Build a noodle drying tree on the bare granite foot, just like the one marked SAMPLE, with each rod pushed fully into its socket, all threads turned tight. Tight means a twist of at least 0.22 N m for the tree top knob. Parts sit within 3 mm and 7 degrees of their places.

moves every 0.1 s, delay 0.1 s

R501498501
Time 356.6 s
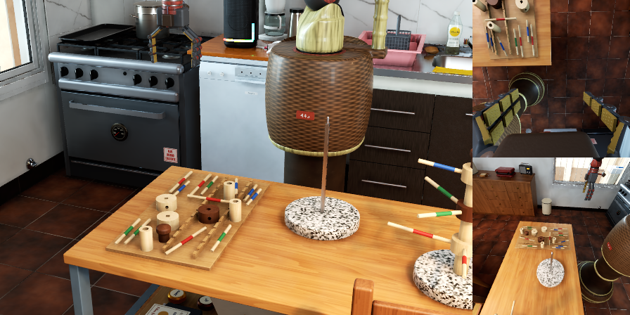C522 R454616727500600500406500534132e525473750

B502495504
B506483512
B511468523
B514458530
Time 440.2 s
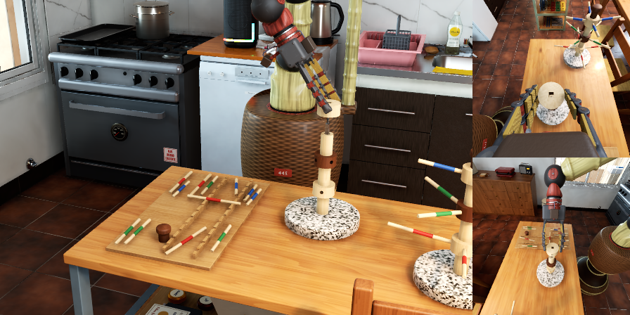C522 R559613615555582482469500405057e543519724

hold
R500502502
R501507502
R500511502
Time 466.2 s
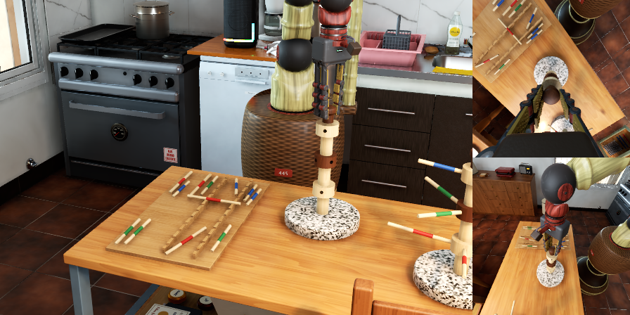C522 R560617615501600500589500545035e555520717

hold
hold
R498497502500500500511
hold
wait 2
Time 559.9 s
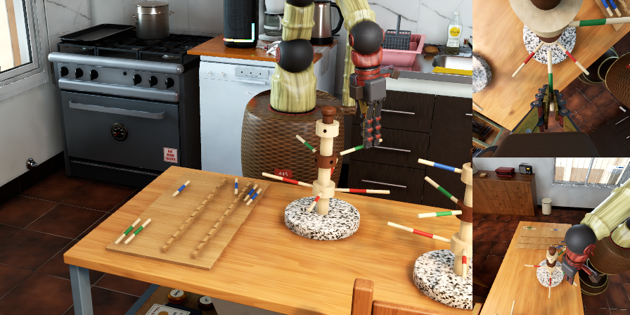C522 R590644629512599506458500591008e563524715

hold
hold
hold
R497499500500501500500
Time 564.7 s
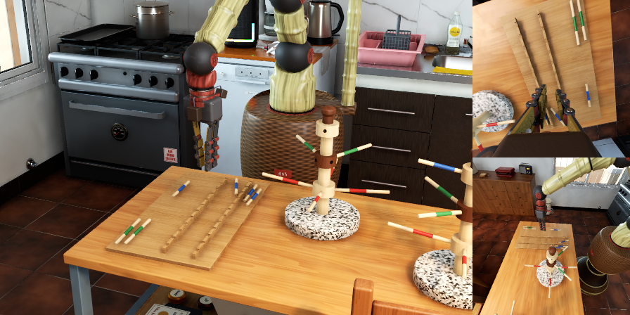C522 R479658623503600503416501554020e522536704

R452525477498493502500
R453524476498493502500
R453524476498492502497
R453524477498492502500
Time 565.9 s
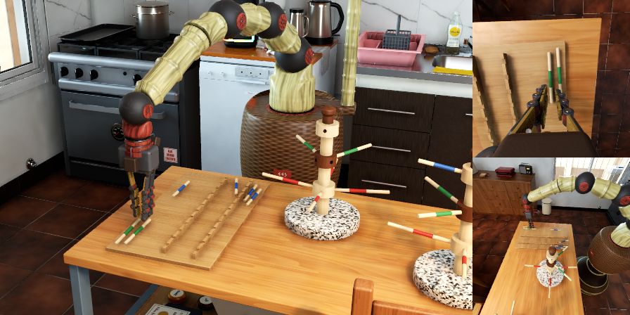C522 R441683604500600500407500536017e496572684

hold
hold
hold
hold
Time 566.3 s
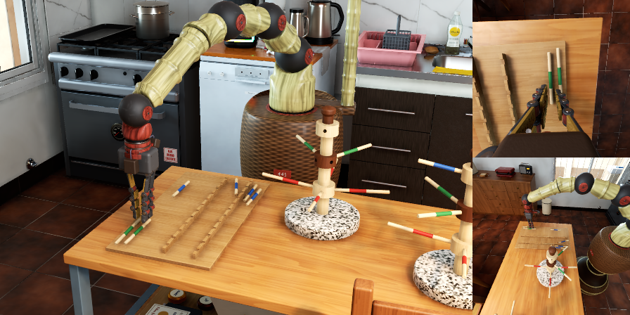C522 R440684604500600500407500536017e496573684

hold
R503498501
hold
hold
hold
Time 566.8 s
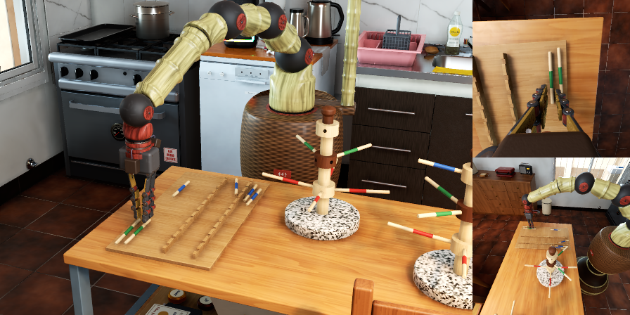C522 R441684604500600500407500536017e497573684

R501501500
R501504500
R501507500
R501508500
R501509501
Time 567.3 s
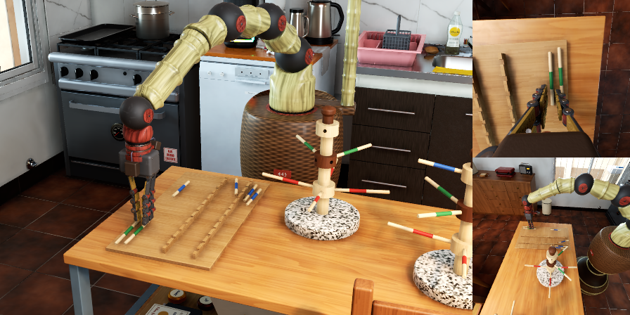C522 R441686604500600500407500536017e496574683

R501509501
R501508501
R501506501
hold
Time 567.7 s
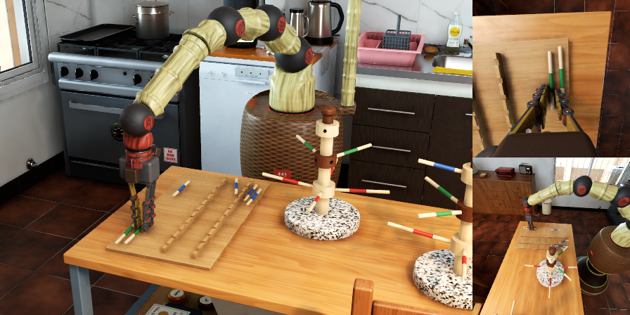C522 R441690604500600500407500536017e496577683

R501500501499499500492
R501500501500499500483
R501500501500500500500
hold
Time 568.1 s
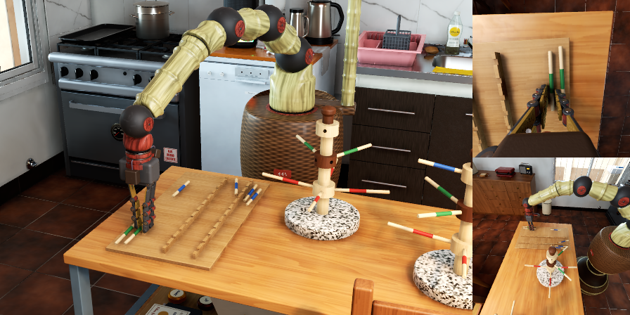C522 R441691604500600500406500535017e495577683

hold
hold
hold
hold
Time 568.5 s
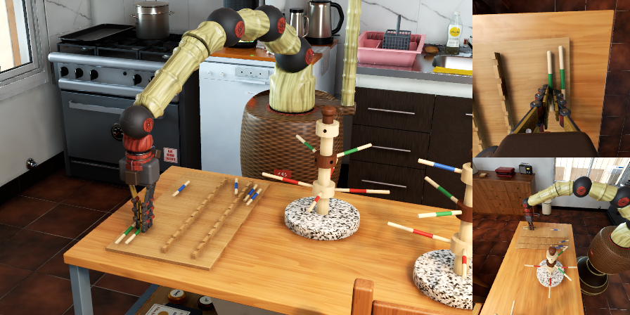C522 R441691604500600500406500535008e495578682

R501498502
R501492502
R502484501
R505470501500497500500
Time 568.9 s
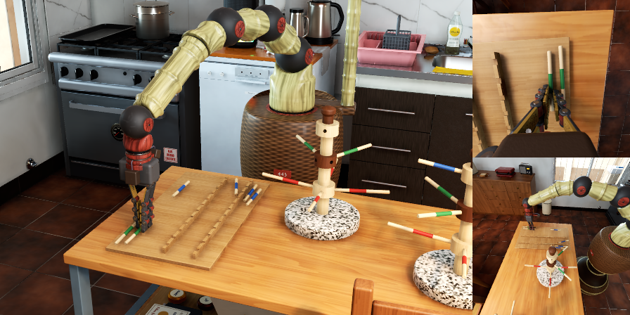C522 R441691604500600500406500535008e496577683

R510463501501493500500
R517467500501487501500
R524479500501483501500
R527487500501480501500
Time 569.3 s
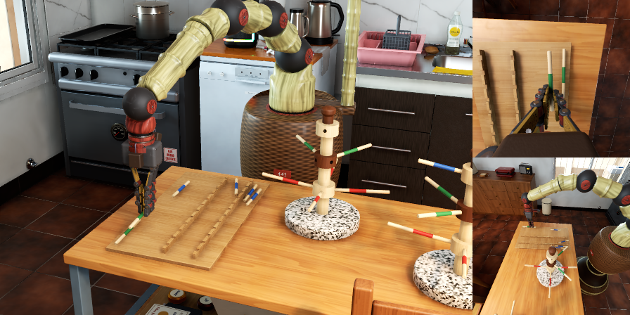C522 R443680604500600500404500529008e499568685

R526486499501480501500
R526486500502480501500
R526486500502480501500
R526486500501480501500
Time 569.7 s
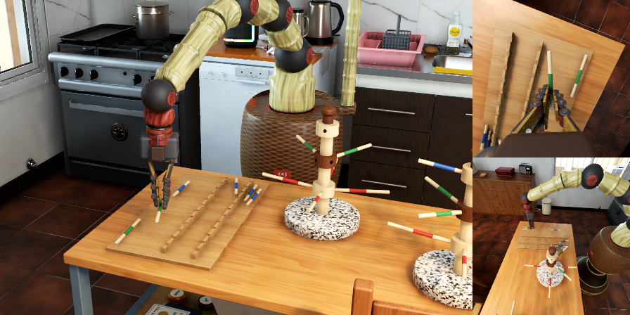C522 R455674603497600501400498497008e506561686

R526486500501480501500
R526487500501480501500
R526487500501480501500
R526486500501480501500
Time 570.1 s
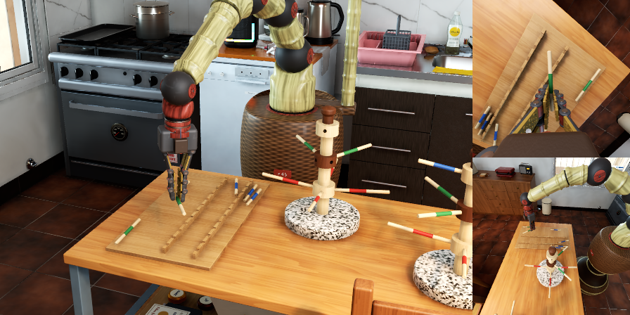C522 R465669603495600501405496469008e513555687

R526486500501480501500
R525486500502481501500
R525486500502480501500
R525487500501480501500
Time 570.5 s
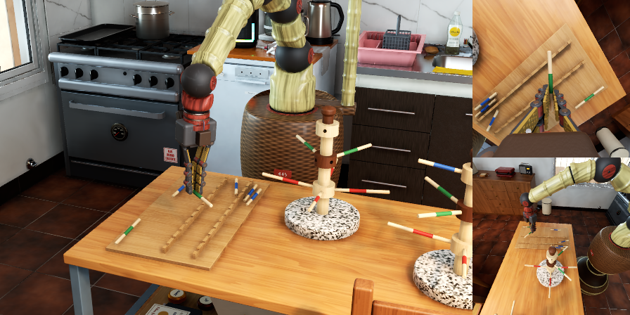C522 R476664602493600501418495443008e519550689

R526486500501480500500
R526487500501481500500
R525486499501480501500
R525487500501480501500
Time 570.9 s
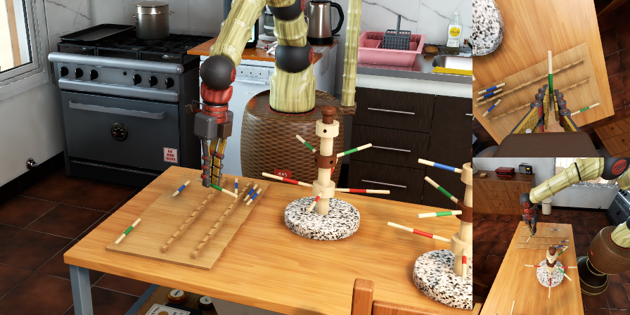C522 R486659601492600501438495422008e525545691

R525486500501480501500
R525487501502480501500
R525486500501480501500
R525486500501481500500
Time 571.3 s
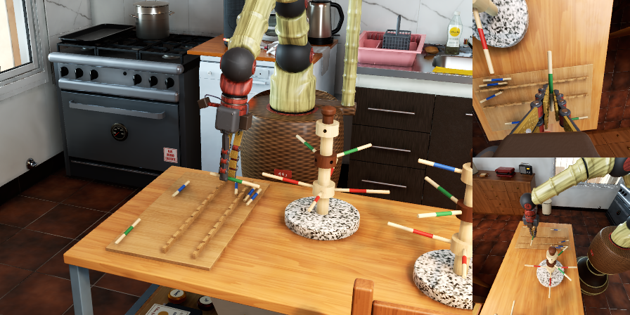C522 R497654601489599500463496407008e532541693

R525486500501481500500
R524487500501480501500
R525487500501480501500
R525487501501480501500
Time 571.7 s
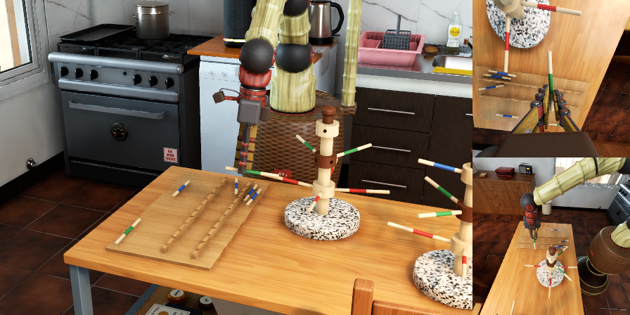C522 R507649600488599498491497400008e537537696

R525486500501480501500
R524486500501480500500
R523486500502480500500
R521489501501482501500
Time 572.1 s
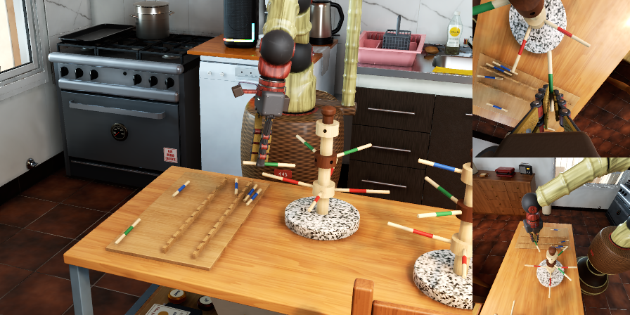C522 R518644600488599496520498402008e542533698

R519491501501486501500
R516497504500491500500
R514502505500495499500
R511505505
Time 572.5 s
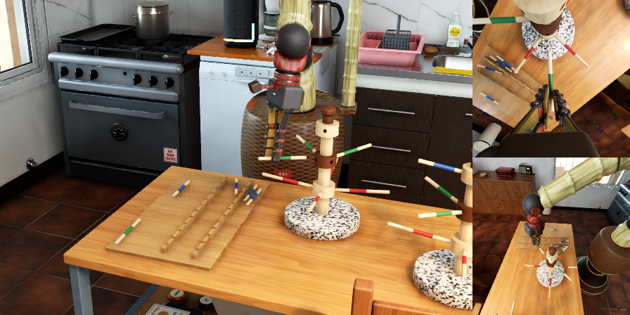C522 R526641600487599495540500408008e546532700

R507505505
R504503504500500500500
R503501503
hold
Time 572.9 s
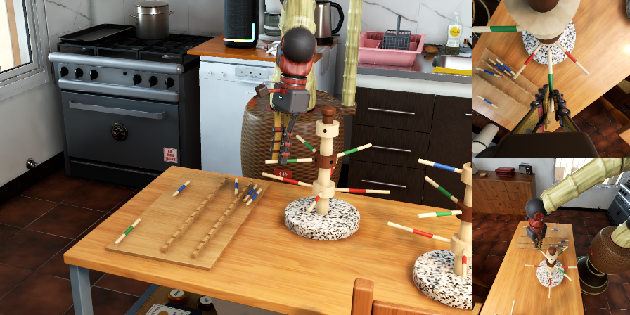C522 R530644601488599495542500409008e547531701

hold
hold
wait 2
R498498501
R497498501
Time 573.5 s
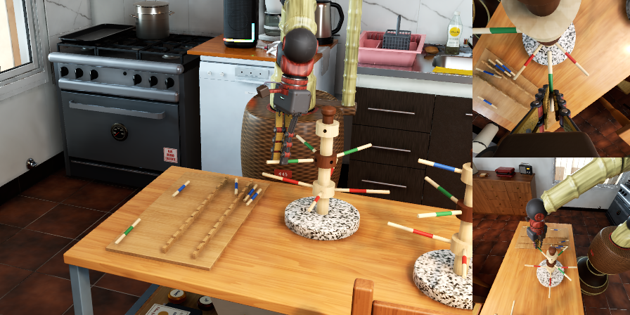C522 R531644601488599494542500409008e547531701

hold
hold
hold
R502499503
R504499504
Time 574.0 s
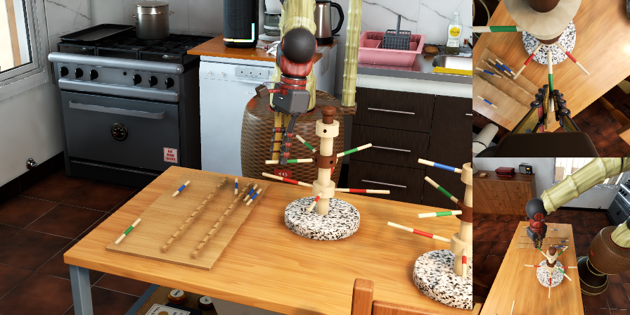C522 R530644601488599494542500409008e547531701

R505499505499499501500
R505499505
R505500505
R506500505
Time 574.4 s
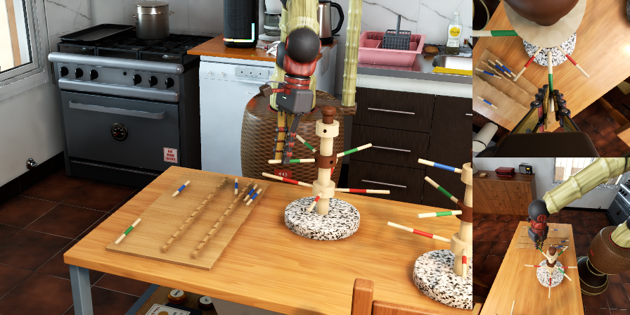C522 R532644602487599493542500409008e548530702

R507500505
R509500506
R509500506
R508499505
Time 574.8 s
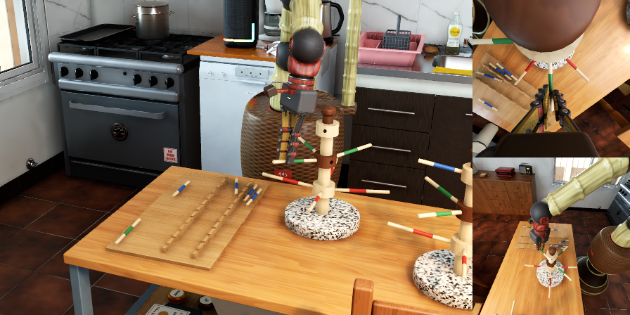C522 R535645604487599494542500409008e550530703

R504499504
hold
hold
R501499503501500499512
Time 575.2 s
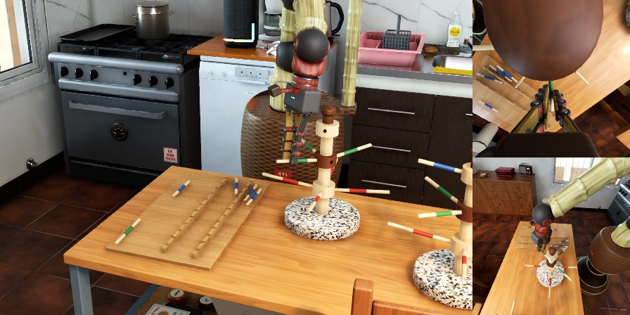C522 R537645605487599493542499409008e551529704

hold
hold
hold
hold
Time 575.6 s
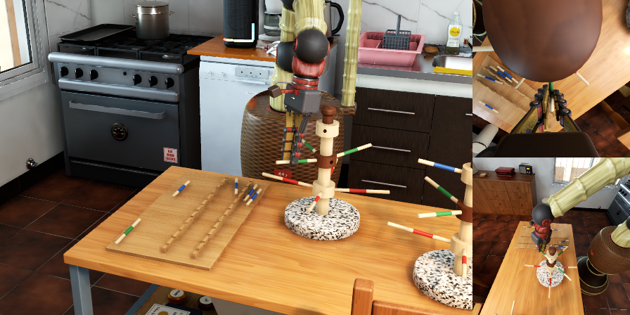C522 R537645605487599494542500409010e551530704

hold
R498495500
R498489500
R494481501499502500500
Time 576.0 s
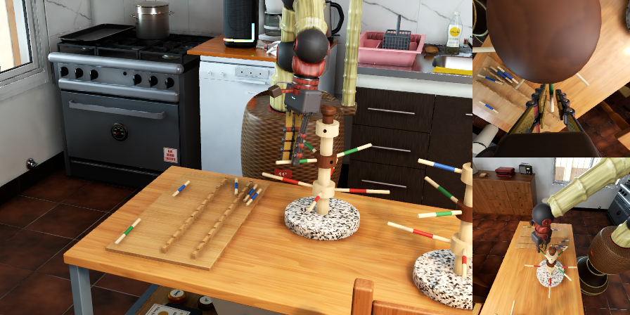C522 R538645605488599494542500409020e550530704

R487475501500506500500
R478478501500512499500
R471489499500516499500
R466498499500519499500
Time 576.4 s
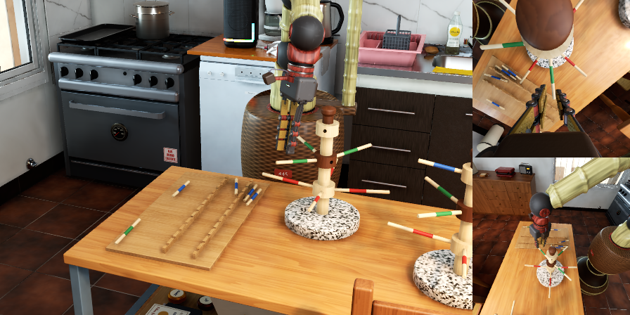C522 R533637605488599495534499406020e549528706

R465501500501520499500
R466500500500520499500
R467502501500520499500
R468503501499520499500
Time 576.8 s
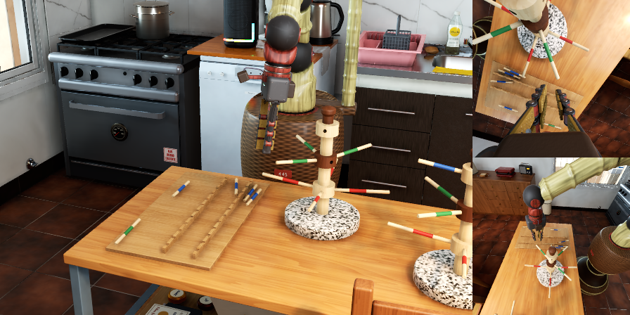C522 R519637604489599499507500400020e543530702

R468506501499520499500
R468509501499519500500
R469511501499519500500
R469513501499520500500
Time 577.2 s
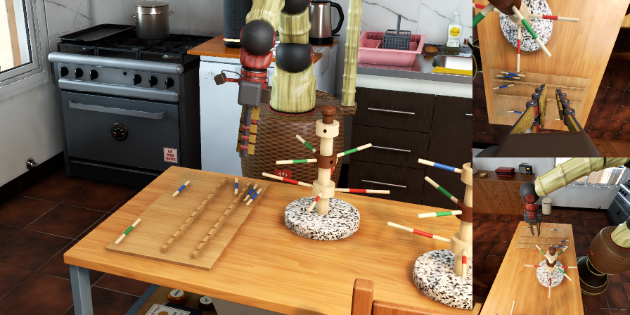C522 R506640604490600501478499402020e536533699

R469513501498520499500
R470513501498519499500
R470514502499519500500
R471514501499520500500
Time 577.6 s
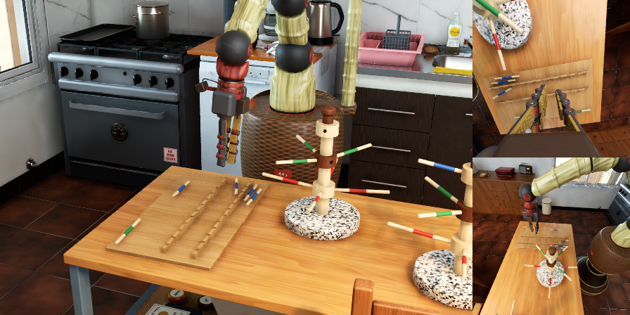C522 R493646604492600502452498412020e530538696

R471514501498520500500
R470514501498520500500
R470514502498519499500
R470514501498519499500
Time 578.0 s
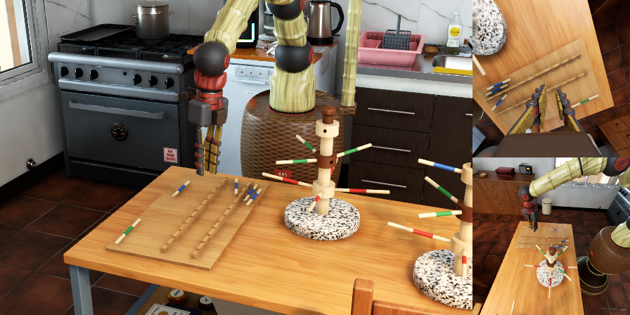C522 R481653604493600503429497430020e523543693

R471514501499520500500
R471514501499520500500
R471514500498520500500
R471513501498520500500
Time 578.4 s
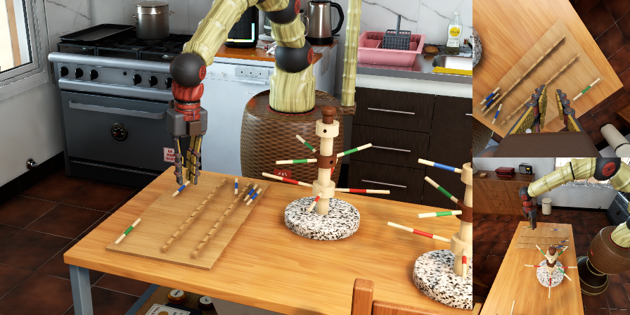C522 R468659604496600503412498453020e515550690

R471514501498519500500
R471514501498519500500
R471514501499520499500
R472514501499520499500
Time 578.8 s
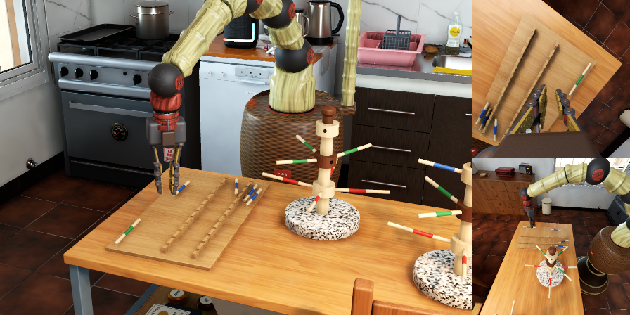C522 R456666604497600502402498480020e507557688

R471514500498519500500
R472514501498519500500
R472513501498520500500
R474515501498519500503
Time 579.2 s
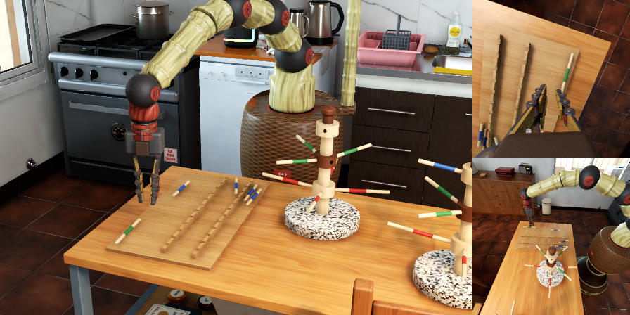C522 R443672604499600501400499508020e499566686

R477519500499516500500
R485520501499511500500
R494515501
R500508501
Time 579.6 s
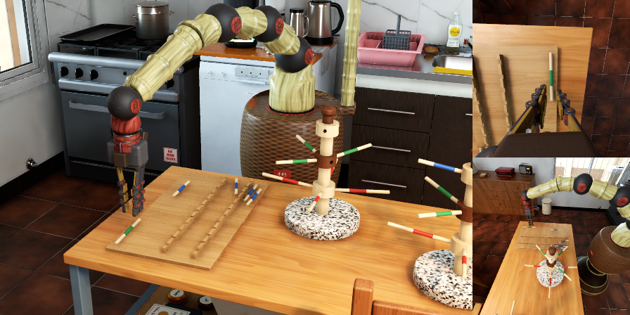C522 R434681604501600500405500531023e493576684

R502504501
R501502501
hold
hold
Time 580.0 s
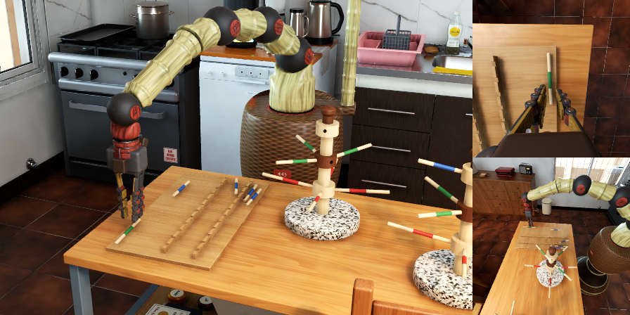C522 R433684604500600499405500532023e492577684

hold
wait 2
R503498501
R504498501
hold
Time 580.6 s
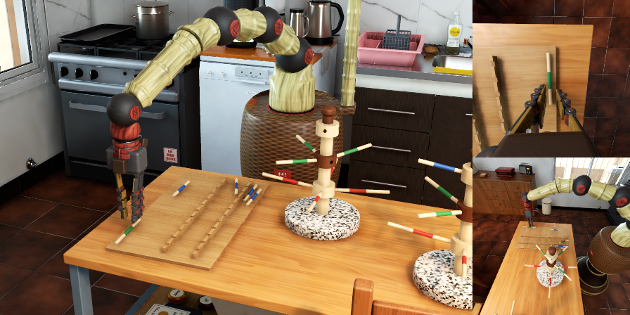C522 R433684604500600499405500532023e492577684

hold
hold
R501501501
R502504501
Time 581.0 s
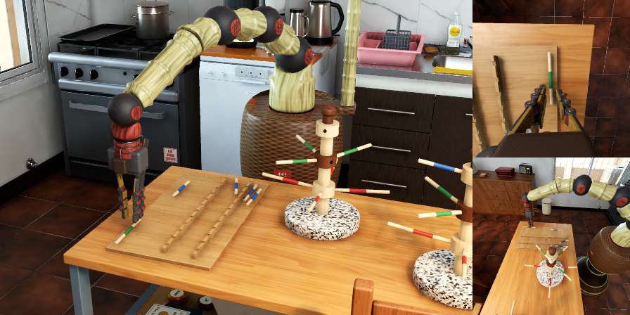C522 R434684604500600499405500531023e493576684

R502508501
R502508501
R501509501
R501508501
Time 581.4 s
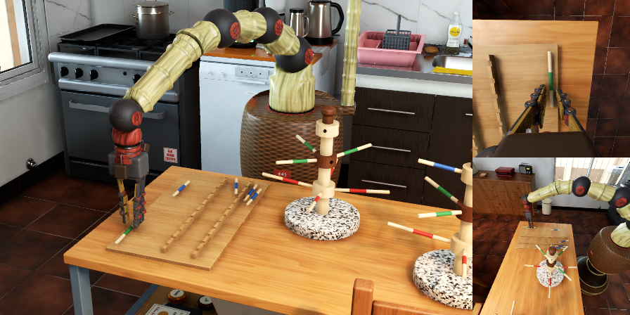C522 R434688604500600500405500532023e492578683

R501508501
R501506501
hold
hold
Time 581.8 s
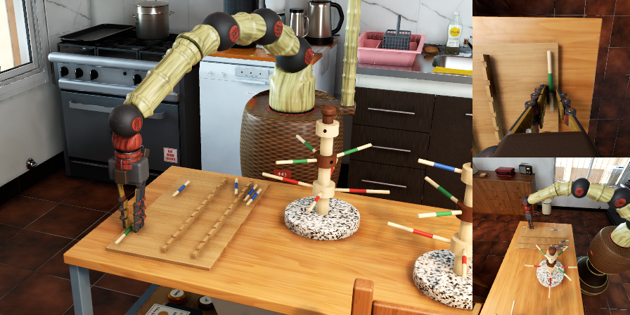C522 R434691604500600499405500531023e492580683

hold
R501501501501500500477
hold
hold
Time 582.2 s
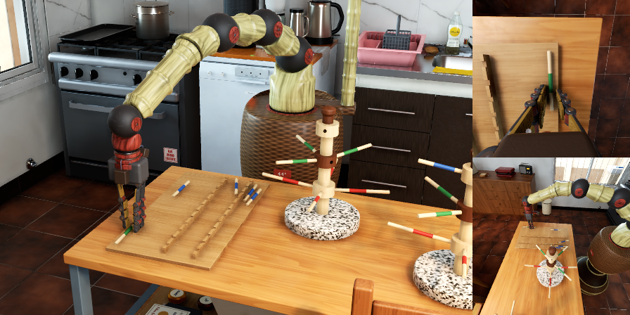C522 R434691604500600500405500531023e492581683

hold
hold
hold
hold
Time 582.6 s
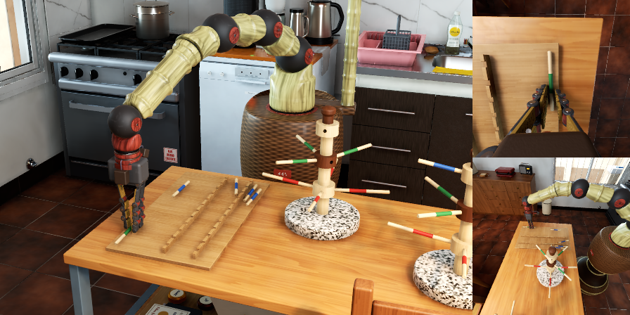C522 R434691604500600500405500531013e492582682

hold
hold
hold
R502498502
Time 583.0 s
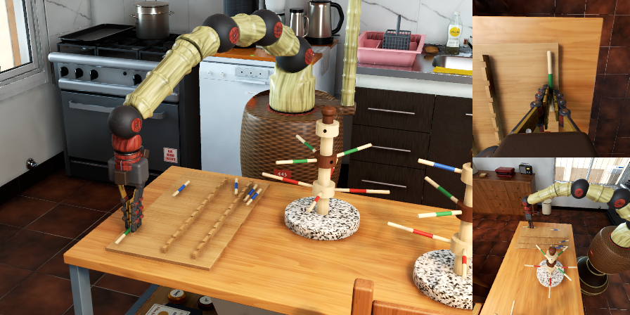C522 R434691604500600500405500531008e492582682

R502493502
R503484502
R507469500500503500500
R515460498500507500500
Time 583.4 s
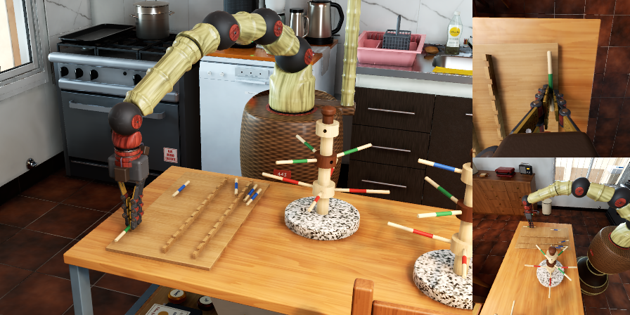C522 R434689604500600500405500532008e492580683

R527465495500513500500
R537476492500517499500
R542482491501520498500
R542482490501520498500
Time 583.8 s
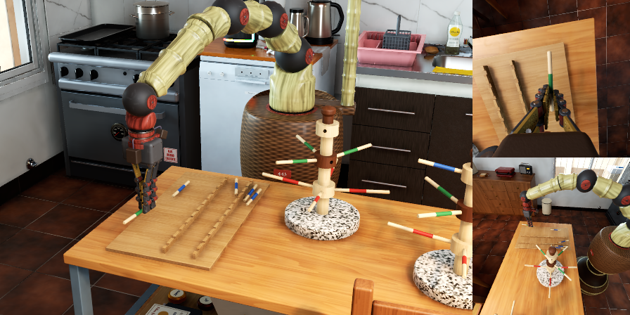C522 R444677602500600500412500547008e499569684

R542482491500520498500
R542481492500520498500
R542481492500520498500
R541482492501520498500
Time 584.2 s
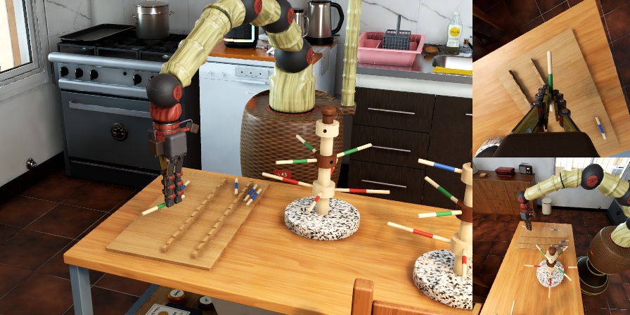C522 R463669597503600500432502573008e507562684

R542482491501520498500
R542482491500520498500
R542482491500520498500
R541482492500520498500
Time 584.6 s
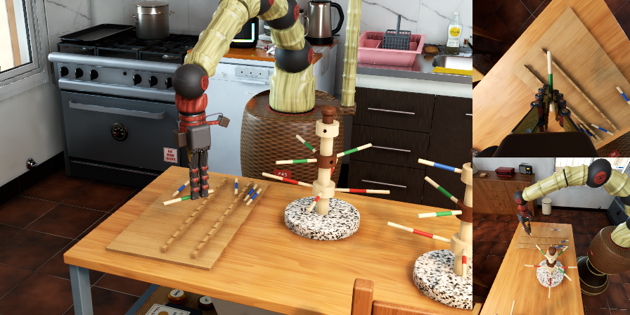C522 R480662593505600500456503590008e516556684

R541481492500520498500
R541482492500520498500
R541481491500520498500
R541482491501520498500
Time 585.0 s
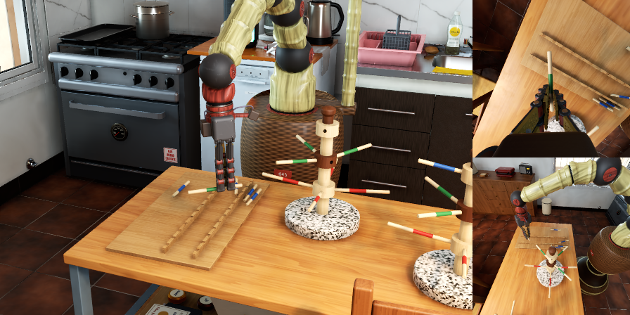C522 R497655589506600498483503599008e524551684

R541482491501520499500
R541483491500520499500
R541482492500520498500
R540482492500521498500
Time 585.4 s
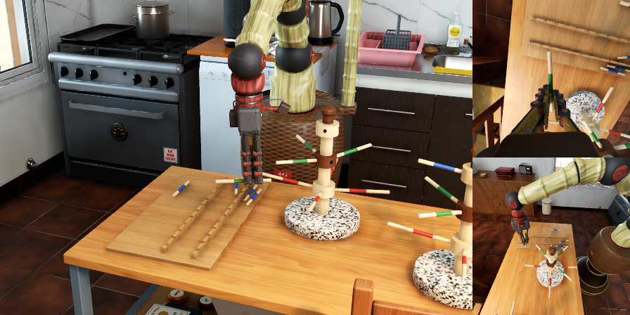C522 R514649584507600497512502599008e532548684

R540482492500521498500
R540483493500520498500
R541485494500520498500
R541487496500520498500
